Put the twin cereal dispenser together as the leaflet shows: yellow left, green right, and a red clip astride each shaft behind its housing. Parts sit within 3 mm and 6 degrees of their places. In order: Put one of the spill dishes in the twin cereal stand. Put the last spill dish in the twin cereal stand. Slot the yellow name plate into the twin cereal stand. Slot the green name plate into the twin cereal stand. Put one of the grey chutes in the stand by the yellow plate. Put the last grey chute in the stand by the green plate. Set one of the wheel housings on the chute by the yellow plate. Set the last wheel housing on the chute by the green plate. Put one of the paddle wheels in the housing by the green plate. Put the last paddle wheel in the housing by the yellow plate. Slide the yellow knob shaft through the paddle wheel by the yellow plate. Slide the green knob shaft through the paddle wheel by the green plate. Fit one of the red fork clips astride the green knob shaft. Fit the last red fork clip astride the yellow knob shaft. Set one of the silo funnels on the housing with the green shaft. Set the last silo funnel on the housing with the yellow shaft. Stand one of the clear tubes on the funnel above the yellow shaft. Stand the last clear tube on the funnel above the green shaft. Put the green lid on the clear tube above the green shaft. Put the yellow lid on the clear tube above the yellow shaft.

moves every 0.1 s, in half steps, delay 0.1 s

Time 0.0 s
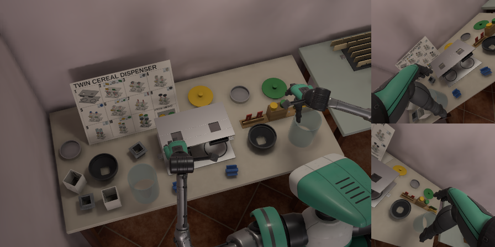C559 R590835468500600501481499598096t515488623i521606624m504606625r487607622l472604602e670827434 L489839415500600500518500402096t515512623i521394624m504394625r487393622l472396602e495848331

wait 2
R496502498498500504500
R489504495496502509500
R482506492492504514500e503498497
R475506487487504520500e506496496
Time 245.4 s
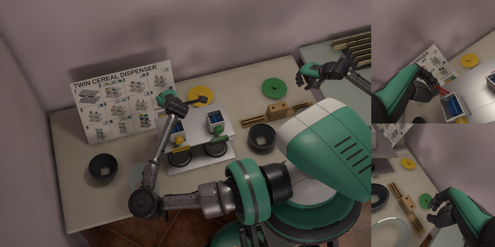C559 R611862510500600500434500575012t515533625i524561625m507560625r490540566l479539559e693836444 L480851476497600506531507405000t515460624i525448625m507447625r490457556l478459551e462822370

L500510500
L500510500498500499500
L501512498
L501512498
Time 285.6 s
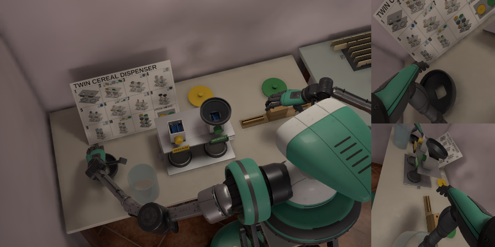C559 R590870482501600499405501532096t515470613i522623613m504624615r487624610l471618591e690841445 L407910445500600500526500404096t515532611i521375612m504374612r488374609l470378587e468839364

hold
L500500500
Lt500497502i500504503m500503502r500503502l501502502
Lt500492505i500510507m500508506r500508506l501507507
Lt500488508i500513509m500512509r500512509l501510509
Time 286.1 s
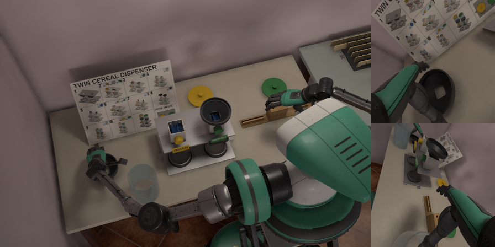C559 R590870482501600499405501532096t515470613i522623613m504624615r487624610l471618591e690841445 L407911445500600500526500404096t515530612i521377613m504376614r488376610l471380589e468840364

Li500513508m500512508r500511508l501510509
Li500512506m500512507r500512507l501510508
Lt500502499i500503501m500500499r500506503l500506504
Lt500498500i500504501m500499498
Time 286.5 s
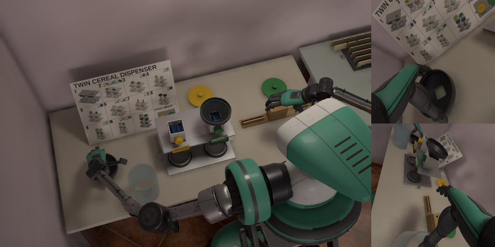C559 R590870482500600499405501532096t515470613i522623613m504624615r487624610l471618591e690841445 L407911445500600500526500404096t515523618i521389622m504389623r488391620l472392600e468840364

Lt500488504i500506502m500499498
Lt501485505i500507502m500504500
Lt500486504i500511504m500509503r500503501l500498499
Lt499484503i499517506m500511504l500502501
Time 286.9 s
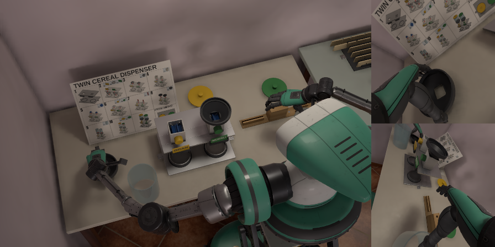C559 R590870482501600499405501532096t515470613i522623613m504624615r487624610l471618591e690841445 L407911445500600500526500404096t516518620i521388621m504387621r488390620l472397603e468840364

Lt497486503i499518507r500505502
Lr500505502
L500498500t496487503m501511503r501506502
L501484498
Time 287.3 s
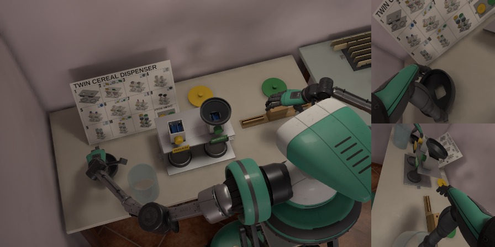C559 R590870482500600499405501532096t515470613i522623613m504624615r487624610l471618591e690841445 L407911445500600501526501404096t517518620i521387621m503388623r487391621l472399604e468840364

L503462499
L515436504
L535424509t496484503i499516505m501508501r501506501
L556418516499500497500
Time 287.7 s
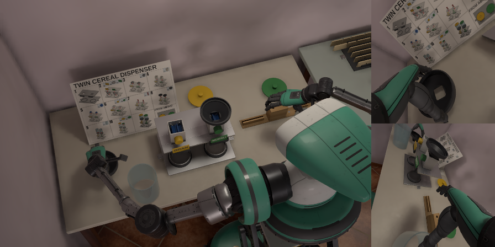C559 R590870482501600499405501532096t515470613i522623613m504624615r487624610l471618591e690841445 L409901445500600500527500404096t516519620i521389622m504389624r488392621l472399604e466835360

L572420520498502495500
L579424523498502495500
L577424522500502496500
L576422522500500496500
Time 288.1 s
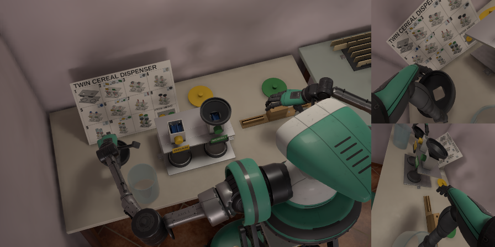C559 R590870482501600499405501532096t515470613i522623613m504624615r487624610l471618591e690841445 L424885449502600499526498403096t515519620i522390622m504389623r488392621l472399604e465824353

L576424520499500493500
L577426522
L579428525500500496500
L580430526501502494500
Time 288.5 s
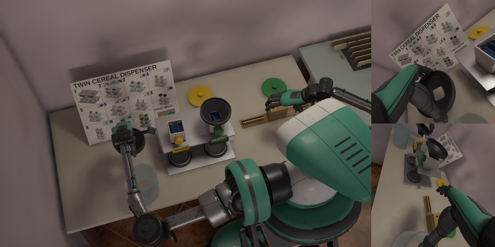C559 R590870482501600499405501532096t515470613i522623613m504624615r487624610l471618591e690841445 L441869454505600499526497403096t515519620i522390622m504389623r488392621l472399604e466825350

L582432527499502493500t496485503i498514504m502508501
L583436529499500493500
L587442531499500493500
L590448530499502493500
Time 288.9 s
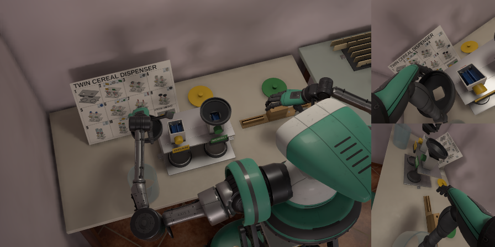C559 R590870482501600499405501532096t515470613i522623613m504624615r487624610l471618591e690841445 L459855460510600498525496403096t515519620i522390622m504389623r488392621l472399604e464820353

L591456531
L588472529501502494500
L579492525
L552512516500500496500
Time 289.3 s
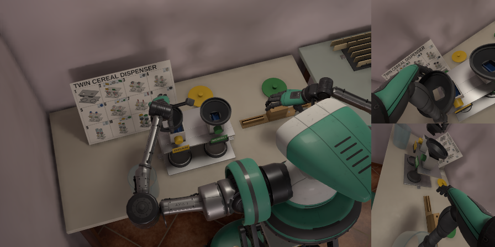C559 R590870482501600499405501532096t515470613i522623613m504624615r487624610l471618591e690841445 L478847466513599497524494403096t515519620i522390622m504389623r488392621l472399604e461807360

L527528507
L507522503
Lt498485503i497513504r501507502
hold
